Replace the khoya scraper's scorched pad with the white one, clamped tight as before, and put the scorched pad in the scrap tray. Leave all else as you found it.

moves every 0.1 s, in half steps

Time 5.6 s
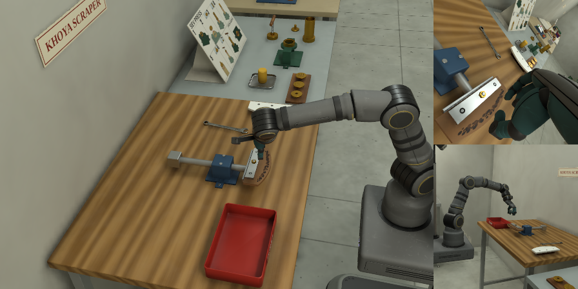C539 R518720511500600499506501600012t514522590i515555591m505537562e597664483

R472560621501548502500t500501500i500501500m500500501
R477570602500536500500
R483580581500528500500
R490578552
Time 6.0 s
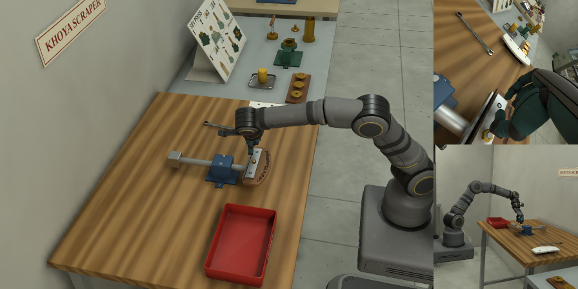C539 R514733531500600499532500595011t514523590i515556591m505536563e583672485

R495568528501508502500
R499544510
hold
R499516498i499502503
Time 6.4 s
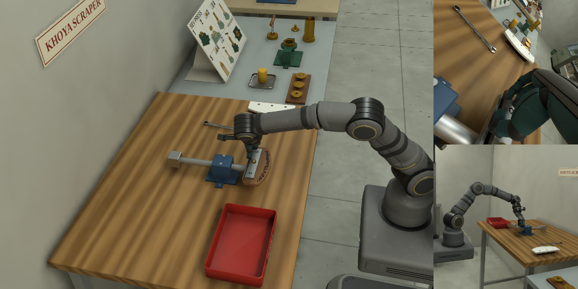C539 R513739534499600501534500594010t515523590i515554589m505536563e580674486

hold
Ri499503504
R499512498i499504505
R501494497t499499501
R500476496t498499501i498505505
R501466486t499500501i498505505
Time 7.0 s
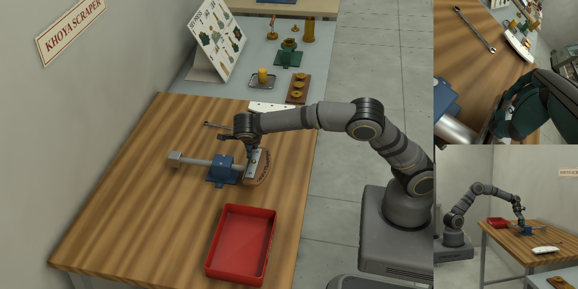C539 R513738533500600500534500594012t514522591i514556592m505536563e580674486

R502464476497498499500i499503502
R505474456i500498499
R506488446t501500499i501497497
R508496441
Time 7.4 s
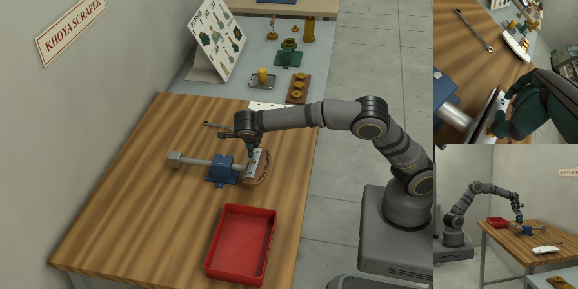C539 R514733527500600499533501594012t514522591i514557593m505536563e583672484

R506498446499500498500
R505500465
R502500483
hold
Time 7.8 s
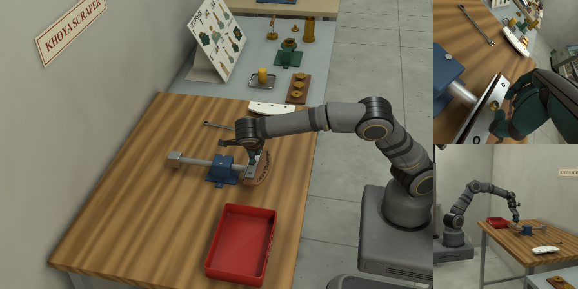C539 R514733519501600499533501594012t515522590i515556592m505536563e584671482

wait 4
R499500503
hold
hold
R500502504
R501504506
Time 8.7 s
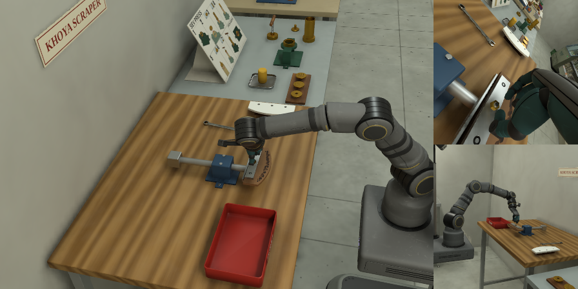C539 R514733520501600499533501594012t515522590i515556592m505536563e584672482

R500506509501500502500
R500508509
R500508509501498502500
R499510507
